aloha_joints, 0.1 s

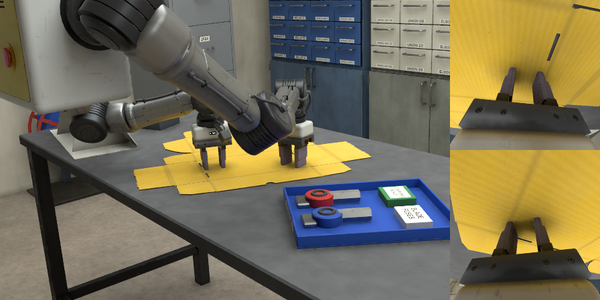R joints 46 -1 -48 58 32 -93 28, 588 -3 15, 0 0 -100, -21 98 0, 33. L joints 27 26 -48 105 38 -103 115, 437 136 15, 0 0 -100, -90 43 0, 33. Torso joints 382. Base. Camera -385 -1095 484, 55 79 -28, 81 -59 -7
[0.469, 0.446, -0.832, 1.829, 0.658, -1.794, 2.013, 0.35, 0.811, -0.025, -0.846, 1.008, 0.562, -1.617, 0.492, 0.35, 0.382, 0.000, 0.000, 0.000]

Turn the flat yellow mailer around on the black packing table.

[0.474, 0.504, -0.850, 1.833, 0.695, -1.751, 1.862, 0.35, 0.737, 0.004, -0.825, 1.133, 0.523, -1.673, 0.667, 0.35, 0.381, 0.000, 0.000, 0.000]
